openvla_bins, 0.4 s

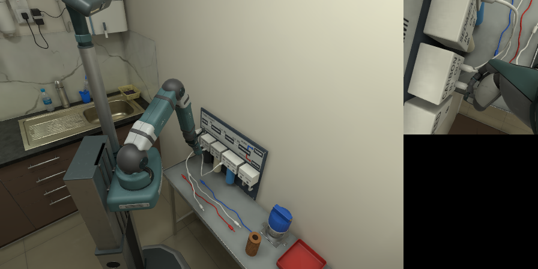R -24 86 1496, -2 -7 100, 31 95 8, 0, tips 18 38 105, 19 53 108, 6 45 63. Base. Camera 1933, 3 -81 -59

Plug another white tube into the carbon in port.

124 136 129 123 124 130 0 128 129 127 128 128 128 128 128 128 129 128 128
